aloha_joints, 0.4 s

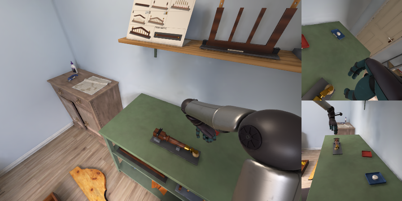R joints -22 31 12 92 -40 79 131, 498 132 246, 0 0 -100, 14 -99 0, 32, tips 15 23 124, 23 71 125, 6 70 125, -10 40 66, -22 39 60. Torso joints 778. Base. Camera 17 197 825, 68 38 -63, 49 -87 0
[-0.382, 0.542, 0.209, 1.612, -0.700, 1.378, 2.279, 0.34, 0.015, 0.023, 0.124, 0.023, 0.071, 0.125, 0.006, 0.070, 0.125, -0.010, 0.040, 0.066, -0.022, 0.039, 0.060, 0.778, 0.000, 0.000, 0.000]

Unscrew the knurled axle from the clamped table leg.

[-0.383, 0.549, 0.206, 1.616, -0.702, 1.369, 2.285, 0.34, 0.015, 0.023, 0.124, 0.023, 0.071, 0.125, 0.006, 0.070, 0.125, -0.010, 0.040, 0.066, -0.021, 0.039, 0.060, 0.744, 0.000, 0.000, 0.000]
